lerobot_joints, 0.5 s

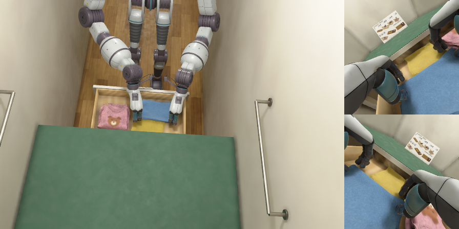R joints 24 18 -40 91 -4 -54 41, 672 -34 738, 18 2 -98, 98 11 18, 29, tips 21 34 153, 29 83 154, 6 83 155. L joints 16 19 -22 93 7 -49 20, 673 168 737, 18 -2 -98, -98 11 -18, 29, tips 22 -33 153, 30 -83 154, 6 -83 154. Torso joints 569. Base. Camera 1506 -3 2385, -46 9 -88, -2 99 11
{"right_j1.pos": 23.8, "right_j2.pos": 17.7, "right_j3.pos": -40.2, "right_j4.pos": 90.8, "right_j5.pos": -4.2, "right_j6.pos": -53.9, "right_j7.pos": 41.0, "right_grip.pos": 24, "right_thumb_x.pos": 21.4, "right_thumb_y.pos": 33.7, "right_thumb_z.pos": 153.1, "right_index_x.pos": 29.3, "right_index_y.pos": 82.9, "right_index_z.pos": 154.2, "right_middle_x.pos": 5.6, "right_middle_y.pos": 82.6, "right_middle_z.pos": 154.7, "left_j1.pos": 15.7, "left_j2.pos": 19.5, "left_j3.pos": -21.9, "left_j4.pos": 93.2, "left_j5.pos": 6.8, "left_j6.pos": -49.1, "left_j7.pos": 20.2, "left_grip.pos": 25, "left_thumb_x.pos": 21.9, "left_thumb_y.pos": -33.2, "left_thumb_z.pos": 152.8, "left_index_x.pos": 29.9, "left_index_y.pos": -82.8, "left_index_z.pos": 154.5, "left_middle_x.pos": 6.0, "left_middle_y.pos": -83.0, "left_middle_z.pos": 154.3, "t1.pos": 568.9, "forward.pos": 0.0, "left.pos": 0.0, "turn_left.pos": 0.0}

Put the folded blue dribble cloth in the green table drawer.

{"right_j1.pos": 25.0, "right_j2.pos": 17.1, "right_j3.pos": -40.1, "right_j4.pos": 89.2, "right_j5.pos": -3.6, "right_j6.pos": -53.4, "right_j7.pos": 40.5, "right_grip.pos": 24, "right_thumb_x.pos": 21.3, "right_thumb_y.pos": 33.7, "right_thumb_z.pos": 153.1, "right_index_x.pos": 29.6, "right_index_y.pos": 81.8, "right_index_z.pos": 154.2, "right_middle_x.pos": 5.6, "right_middle_y.pos": 82.6, "right_middle_z.pos": 154.7, "left_j1.pos": 17.1, "left_j2.pos": 19.1, "left_j3.pos": -22.1, "left_j4.pos": 91.6, "left_j5.pos": 7.2, "left_j6.pos": -48.8, "left_j7.pos": 19.8, "left_grip.pos": 24, "left_thumb_x.pos": 21.9, "left_thumb_y.pos": -33.7, "left_thumb_z.pos": 152.8, "left_index_x.pos": 29.6, "left_index_y.pos": -81.8, "left_index_z.pos": 154.4, "left_middle_x.pos": 6.0, "left_middle_y.pos": -82.6, "left_middle_z.pos": 154.2, "t1.pos": 568.9, "forward.pos": 0.1, "left.pos": -0.1, "turn_left.pos": 0.0}
